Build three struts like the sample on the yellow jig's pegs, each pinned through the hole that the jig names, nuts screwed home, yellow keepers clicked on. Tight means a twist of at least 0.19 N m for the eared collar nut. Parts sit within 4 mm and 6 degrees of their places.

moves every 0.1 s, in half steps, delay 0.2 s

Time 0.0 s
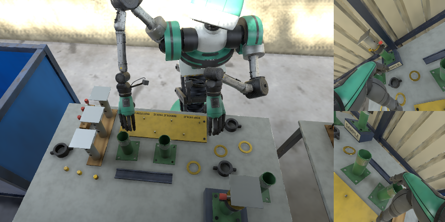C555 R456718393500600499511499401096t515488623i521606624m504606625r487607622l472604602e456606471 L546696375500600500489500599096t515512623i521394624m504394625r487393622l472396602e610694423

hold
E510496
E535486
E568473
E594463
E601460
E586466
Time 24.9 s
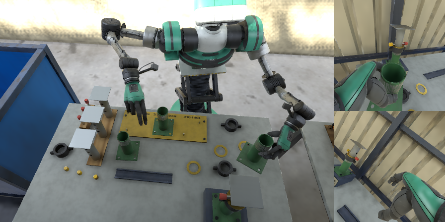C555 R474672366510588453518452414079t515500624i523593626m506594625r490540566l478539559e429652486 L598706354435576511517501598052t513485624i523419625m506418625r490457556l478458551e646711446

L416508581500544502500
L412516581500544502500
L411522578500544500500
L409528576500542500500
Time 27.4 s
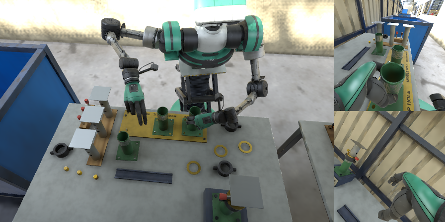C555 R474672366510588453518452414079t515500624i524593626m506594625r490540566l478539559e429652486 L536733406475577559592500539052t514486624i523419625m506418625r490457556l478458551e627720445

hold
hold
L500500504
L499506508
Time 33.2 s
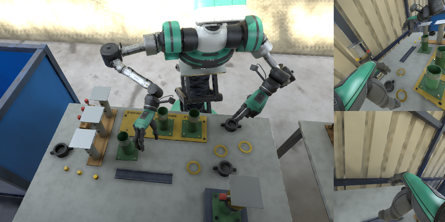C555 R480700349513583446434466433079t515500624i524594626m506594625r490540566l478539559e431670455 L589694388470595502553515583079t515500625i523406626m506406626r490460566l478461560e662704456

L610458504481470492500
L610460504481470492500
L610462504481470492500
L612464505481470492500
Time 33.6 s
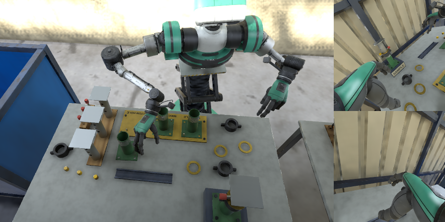C555 R480702348514582444431468435079t515500624i524594626m506594625r490540566l478539559e432671453 L611685388477596483535525590079t515500625i523406626m506406626r490460566l478461560e672699469

L612466505481470492500
L612468507481470494500
L612468507483470494500
L612472505483470494500
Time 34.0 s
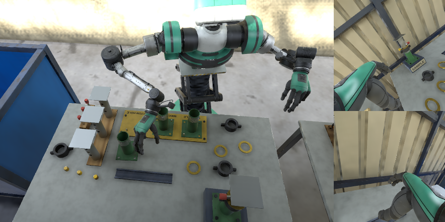C555 R480702348514582444431468435079t515500624i524594626m506594625r490540566l478539559e432671453 L634678388487593466518536591079t515500625i523406626m506406626r490460566l478461560e675699482

R500500500 L606474504485472492500
L584482503487476494500
L560488503491482495500
L530496501
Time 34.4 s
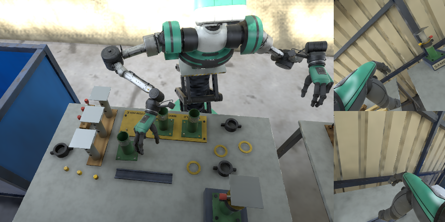C555 R480702348514582444431468435079t515500624i524594626m506594625r490540566l478539559e432671453 L655672389498589454502546589079t515500625i523406626m506406626r490460566l478461560e673703487

L510500501
hold
hold
hold
B496500495
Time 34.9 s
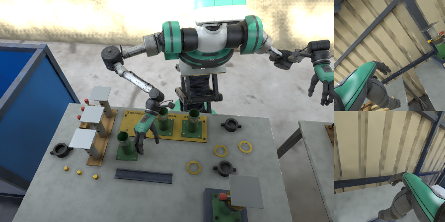C555 R480702348514582444431468435079t515500624i524594626m506594625r490540566l478539559e432671453 L659672389501588452499548588079t515500625i523406626m506406626r490460566l478461560e672704488

B484501482
B468502463
B455504447
B447505438
B446506437
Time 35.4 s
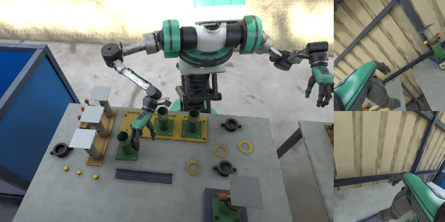C555 R470703360510582444426468440079t515500624i524594626m506594625r490540566l478540559e428671475 L651673389497588453505547588079t515500625i523406626m506406626r490460566l478461560e670704488

B453505444
B466503459
R501504492502500500500 B482501478
hold
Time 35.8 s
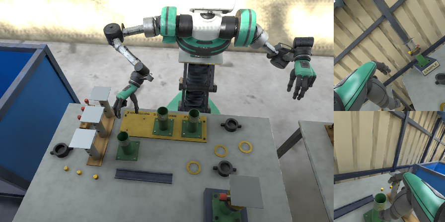C555 R449702398501582442418468453079t515500624i524594626m506594625r490540566l478539559e426671513 L632671397490588453520548585079t515500625i523406626m506406626r490460566l478461560e667704489

hold
hold
hold
hold
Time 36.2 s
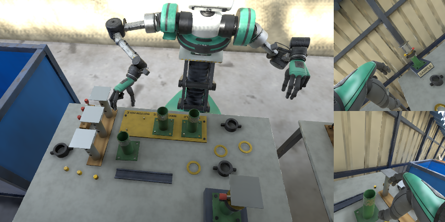C555 R446703402500582443416469455079t515500624i524594626m506594625r490540566l478540559e426671517 L629673396489588454522548585079t515500625i523406626m506406626r490460566l478461560e667704489

hold
hold
R497508494499502496500
R495518491499506490500
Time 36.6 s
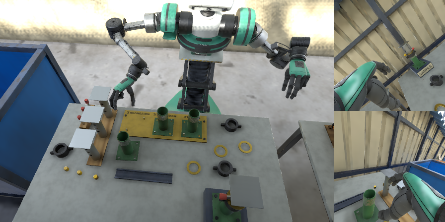C555 R446702403500582443417468455079t515500624i524594626m506594625r490540566l478539559e426671517 L630672397489588453522548585079t515500625i523406626m506406626r490460566l478461560e667704489

R489536481497510482500
R486550472495514477500
R479560467494516473500
R477564465494516471500
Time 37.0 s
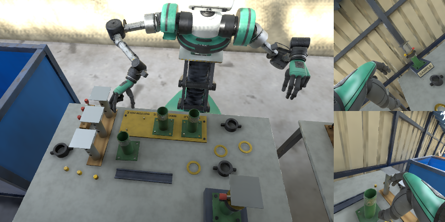C555 R445707400504581442412475459079t515500624i524594626m506594625r490540566l478539559e427673514 L630672397489588454521548585079t515500625i523406626m506406626r490460566l478461560e667704489

R475558467494516471500
R476550473494514473500
R481534482495510480500
R488520490496506486500
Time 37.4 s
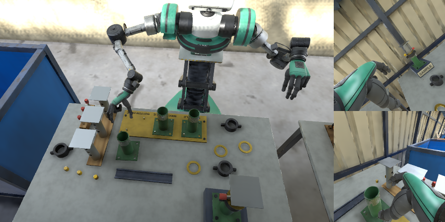C555 R440719392513577437405492470079t515500624i524594626m506594625r490540566l478539559e428678509 L630672397489588454522548585079t515500625i523406626m506406626r490460566l478461560e667704489

R495506495
R498502498500502498500
hold
hold
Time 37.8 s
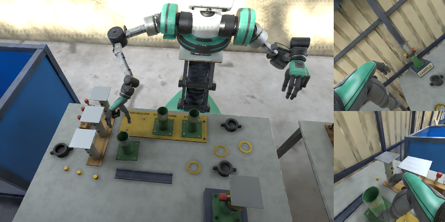C555 R438723390517574435403500474079t515500624i524594626m506594625r490540566l478539559e429680509 L630672397489588454522548585079t515500625i523406626m506406626r490460566l478461560e667704489

hold
hold
hold
R500498502
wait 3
R503512493
R506526487
R510546474
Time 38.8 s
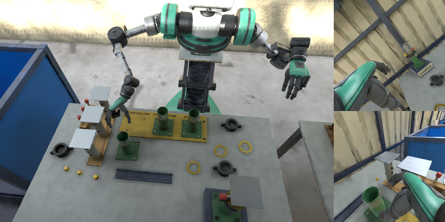C555 R438723390517574435403500474079t515500624i524594626m506594625r490540566l478539559e429680508 L630672397489588454522548585079t515500625i523406626m506406626r490460566l478461560e667704489

R511556466
R513556464e519526461
R511546466e519524463
R509538466
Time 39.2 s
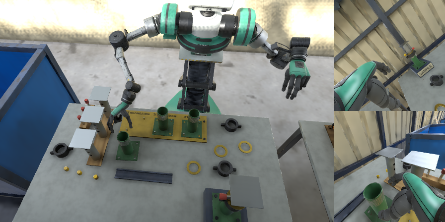C555 R440733385517574435403500474079t515500624i524594626m506594625r490540566l478539559e432686502 L630672397489588454521548585079t515500625i523406626m506406626r490460566l478461560e667704489

R510540468
R506534471
R507528477
R504514487
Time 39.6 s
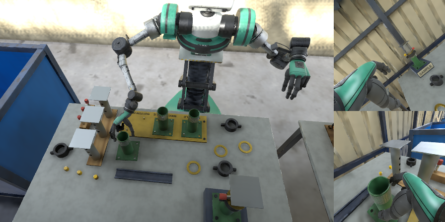C555 R442741378517574435403500474079t515500624i524594626m506594625r490540566l478540559e436691496 L630672397489588454521548585079t515500625i523406626m506406626r490460566l478461560e667704489

R501504496
hold
Rt500503500i500498500m501497500
Rt500506500i500496500m501495500
hold
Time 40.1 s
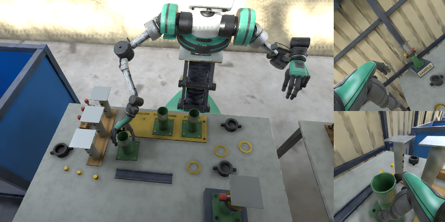C555 R443744376517574435403500474079t515500624i524594626m506594625r490540566l478539559e437692494 L630672397489588454522548585079t515500625i523406626m506406626r490460566l478461560e667704489

Rt500505500i500496500m500495500
Rt500505500i500496500m500495500
Rt500505500i500496500m500495500
Rt500505500i500496500m500495500
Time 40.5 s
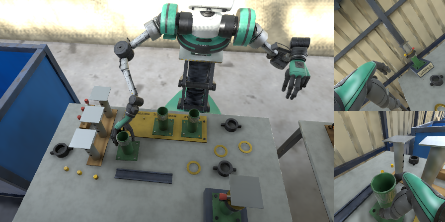C555 R443744376517574435403500475068t515506624i523590626m507588625r490540566l478539559e437692494 L630672397489588454522548585079t515500625i523406626m506406626r490460566l478461560e667704489

Rt500505500i500496500m500495500
Rt500505500i500496500m500495500
Rt500499500i500496500m500499500
Ri500496500
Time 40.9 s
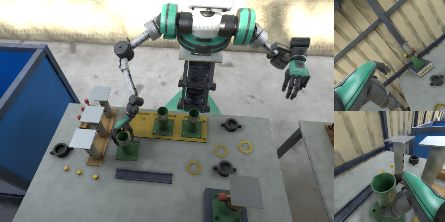C555 R443744376517574435403500475057t515510624i523583626m507583626r490540566l478539559e437692494 L630672397489588454522548585079t515500625i523406626m506406626r490460566l478461560e667704489

Rt500507500i500498500m500496499
Rt501523497i499490499m499488497r500500498l501500498
Rt503537491i499483497m499482495r500500497
Rt503540489i499480497m499480495l501500497
Rt504540488i498479496m500478494r500500497
Rr500500497l500500498
Rl500500498
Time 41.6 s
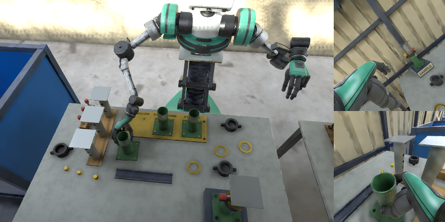C555 R443744376517574435403500474053t515514624i524582625m506581625r490540562l479540556e437692494 L630672397489588454521548585079t515500625i523406626m506406626r490460566l478461560e667704489

Rm499478494r500500497l500500498
hold
R500490500r500501497l500501498
R500474500
R501450508
R503420520t505540488r500501498l500501498
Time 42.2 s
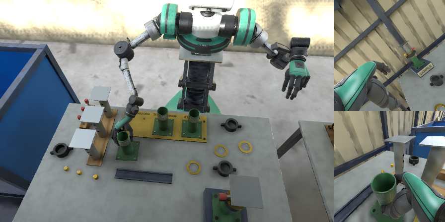C555 R443743376517575436403500474053t514513624i523582625m506581625r490541558l479540553e437692494 L629672397489588454522548585079t515500625i523406626m506406626r490460566l478461560e667704489

R509410547500500500500
R514412581e464448558
R517436607502502502500t507540488r499502499e462446574
R519464619e467446581
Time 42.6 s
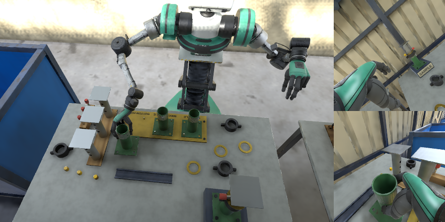C555 R444730384517575436403500475052t512514624i523581625m505581625r490542556l478541551e432685501 L629672397489588454522548585079t515500625i523406626m506406626r490460566l478461560e667704489

R521500620502502500500e477454578
R520520614502502500500e484456573
R518528596502502500500e494468553
R512526571502502500500e497476535
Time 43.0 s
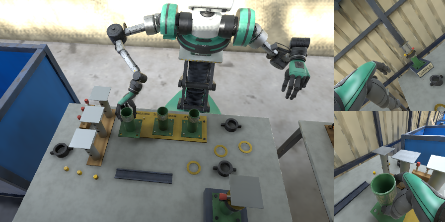C555 R448728407515576437403500477052t512513624i523581625m505581625r490543556l478541551e427676517 L629672397489588454522548585079t515500625i523406626m506406626r490460566l478461560e667704489

R506516542t508540488e500486516
R503504520e501490506
hold
hold
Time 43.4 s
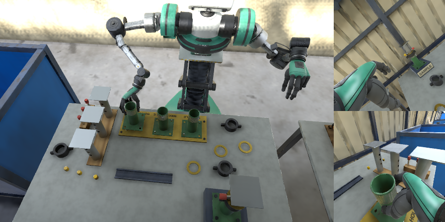C555 R449733417514577438402500478053t513513624i523581625m505581625r490543556l478541551e426672522 L629672397489588454522548585079t515500625i523406626m506406626r490460566l478461560e667704489

hold
R501494504
hold
R501496504
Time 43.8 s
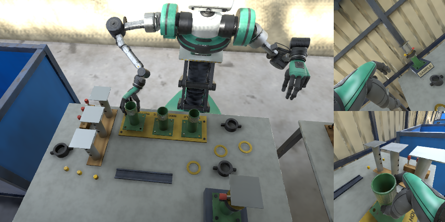C555 R450733417514577438402500478053t514513624i523581625m505580625r490543556l478541551e426672522 L629672397489588454522548585079t515500625i523406626m506406626r490460566l478461560e667704489

R501502504498498500500
R503508506498498498500
R503512508496498499500
R503512506
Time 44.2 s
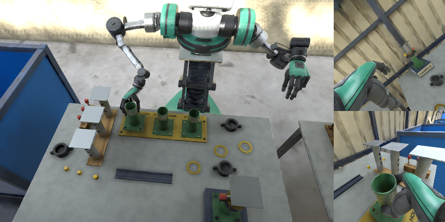C555 R450735417515576437403500477053t514513624i523581625m505580625r490543556l478541551e426673522 L629672397489588454522548585079t515500625i523406626m506406626r490460566l478461560e667704489

R501512504
R500512502
R501514504
R501510504
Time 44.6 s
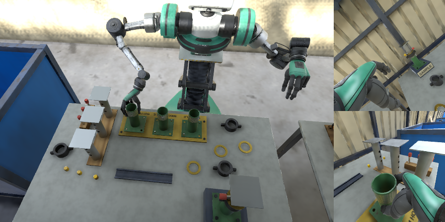C555 R450739417516575436403500476052t514513624i523581625m505580625r490543556l478541551e426674522 L629672397489588454522548585079t515500625i523406626m506406626r490460566l478461560e667704489

hold
R501498504
hold
hold
R502504502t502522497i499490499m500489498
